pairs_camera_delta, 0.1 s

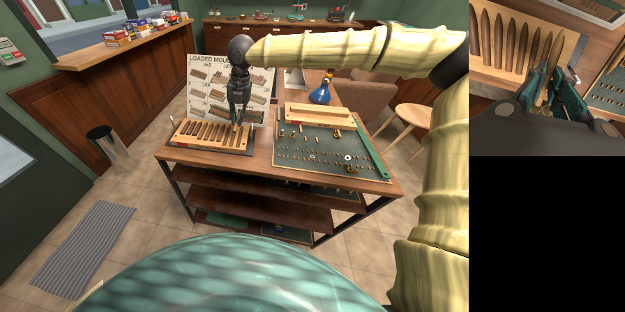R 12 -150 631, -4 67 74, 98 16 -8, 14. Camera 493, 0 -67 -74

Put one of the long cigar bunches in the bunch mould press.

position x=-36 y=+19 z=+29 rotation rx=+0.0 ry=+1.5 rz=-1.3 grip=-3
